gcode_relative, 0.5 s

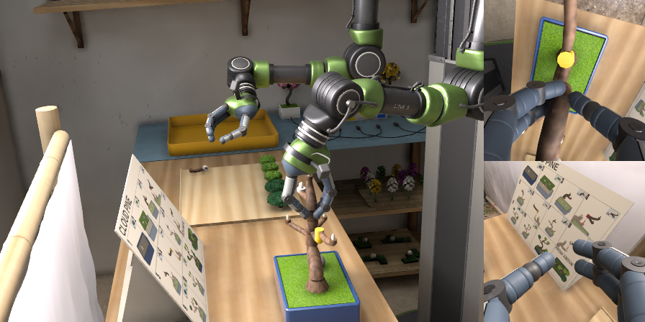R 538 -205 282, 79 41 -45, 54 -82 20, 19, tips 0 -19 145, 12 17 147, -12 17 147. L 520 208 234, -8 -2 -100, 98 -20 -8, 7, tips 0 12 143, 12 -8 144, -12 -17 145. Base. Camera 1070 1118 734, -38 -86 -34, -90 43 -6

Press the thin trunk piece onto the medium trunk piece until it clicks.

T1 G91 G1 X-0.8 Y-0.2 Z0.5 A0.0 B0.0 C0.0 S19.0
T2 G91 G1 X-6.0 Y-0.4 Z-19.1 A0.1 B-0.3 C0.5 S0.0
T2 M100 (thumb) 0.0 -1.7 -3.7
T2 M100 (index) 0.0 4.5 -3.7
T2 M100 (middle) 0.0 -6.2 7.5
